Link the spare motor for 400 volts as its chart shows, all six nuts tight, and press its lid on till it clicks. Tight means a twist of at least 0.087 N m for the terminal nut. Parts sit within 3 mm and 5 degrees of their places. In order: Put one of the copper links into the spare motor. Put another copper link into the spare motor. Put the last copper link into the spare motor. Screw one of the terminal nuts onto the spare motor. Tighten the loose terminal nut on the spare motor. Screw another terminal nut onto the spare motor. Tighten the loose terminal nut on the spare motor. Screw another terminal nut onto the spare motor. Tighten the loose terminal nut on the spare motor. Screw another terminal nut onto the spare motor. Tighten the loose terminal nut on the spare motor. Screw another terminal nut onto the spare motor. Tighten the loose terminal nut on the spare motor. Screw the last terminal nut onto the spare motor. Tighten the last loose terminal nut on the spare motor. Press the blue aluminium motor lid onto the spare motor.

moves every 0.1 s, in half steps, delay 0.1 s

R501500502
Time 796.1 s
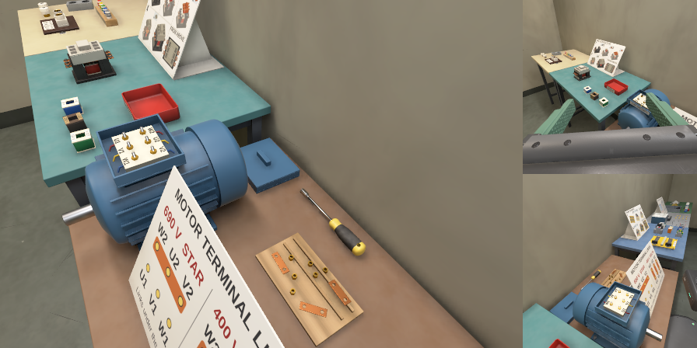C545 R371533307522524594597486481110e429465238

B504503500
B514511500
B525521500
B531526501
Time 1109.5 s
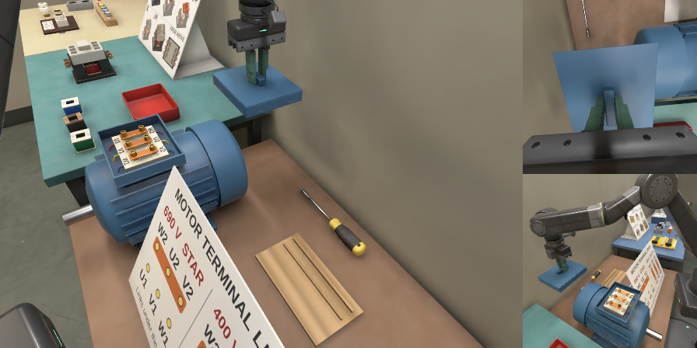C545 R492580407501600500415501447016e442495329

R408460428498502501500
R404468426498504501500
R401480425501504502500
R399490427501504502500
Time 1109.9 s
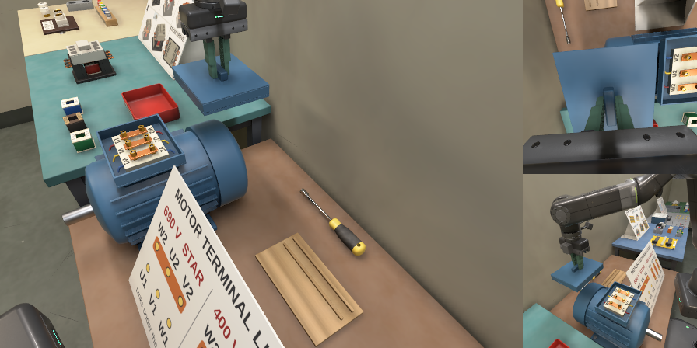C545 R472572392500600500414500449016e430480312

R400502428
R402512430
R408526435498498501500
R419534442498496501500
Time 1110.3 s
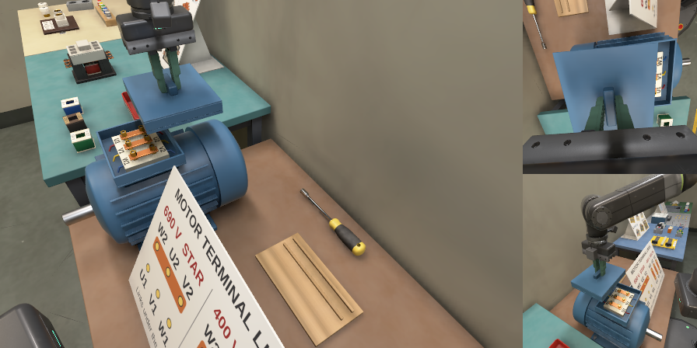C545 R451574377500600501414500450016e420472298

R438538457500496500500
R459536471500496500500
R479528483
R492516493500498500500
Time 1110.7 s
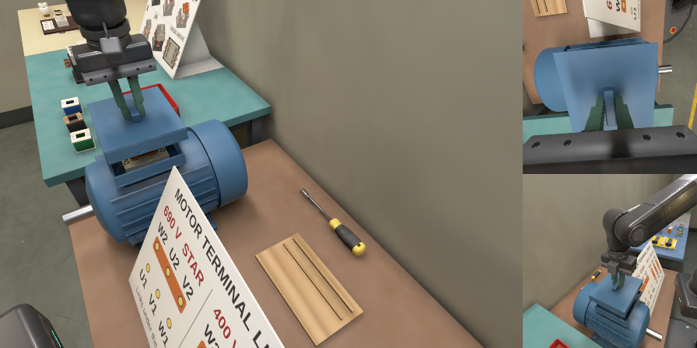C545 R439582368500600500415500447016e417471296

R499506496
R500500497
hold
hold
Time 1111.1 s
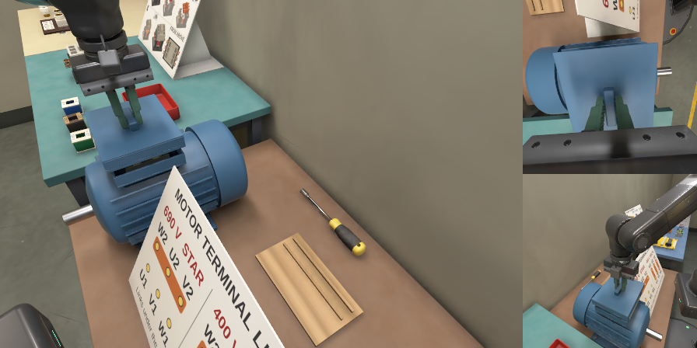C545 R439584368500600500415500447016e417471296

R500504497
R500510497501500502500
R500514497
R500512497
R500512497
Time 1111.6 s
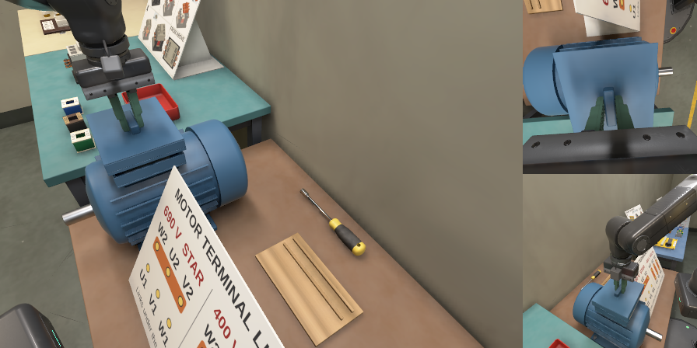C545 R439587368500600500415500447016e417471297

R500512497
R500512497
R500508497
R500504497
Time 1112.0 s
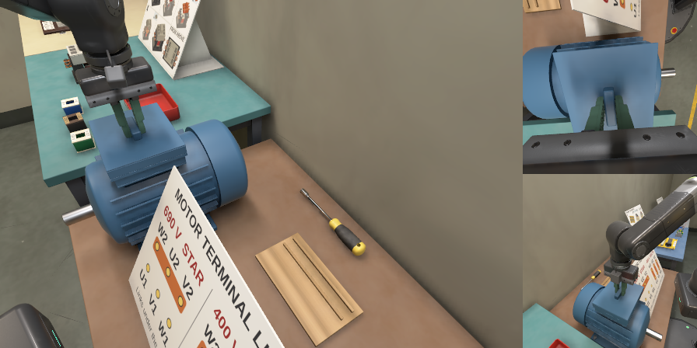C545 R439590368500600500415500447016e417472300

hold
hold
R502508499
R502512499
R500518497
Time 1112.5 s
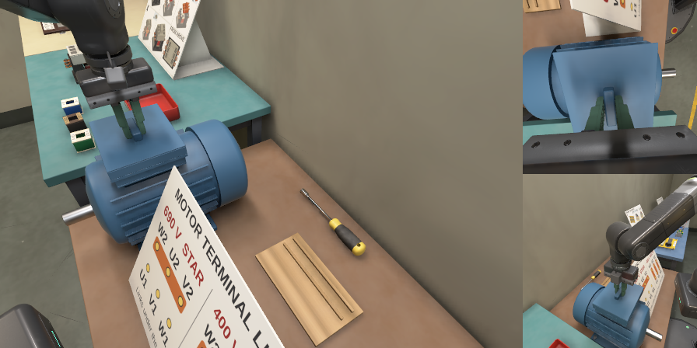C545 R439590368500600500415500447016e417472300

R499520498
R499520498
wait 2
R499512498
R500504497
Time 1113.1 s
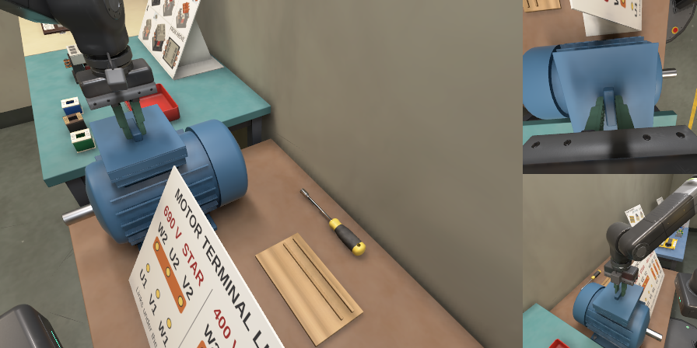C545 R439590368500600501415500447016e417472300

R500496497
R499492498
R499490498
hold
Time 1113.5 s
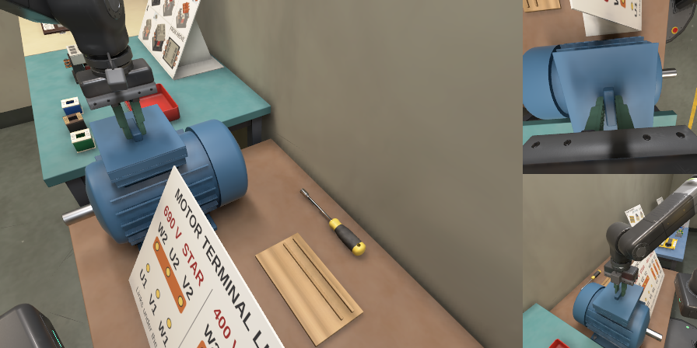C545 R439590368500600500415500447016e417472299

hold
R499494498500500500520
hold
R499486498
R500470497500500500539
R498444494
R498430491500500500534
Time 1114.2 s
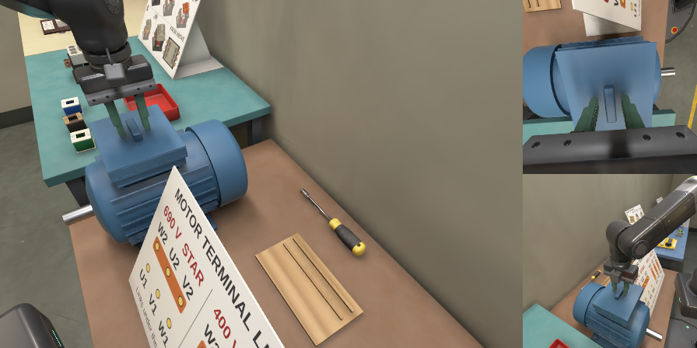C545 R439586368500600501416500447054e417471296

R497418487
R496414482
R495428481
R495446481
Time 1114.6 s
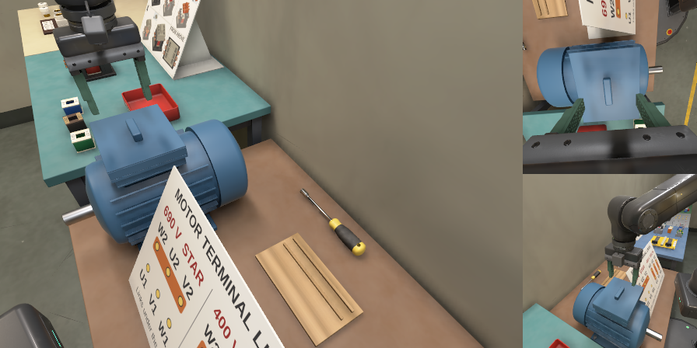C545 R438569365500600501416500446079e416467284

R497468487
R498484491
hold
hold
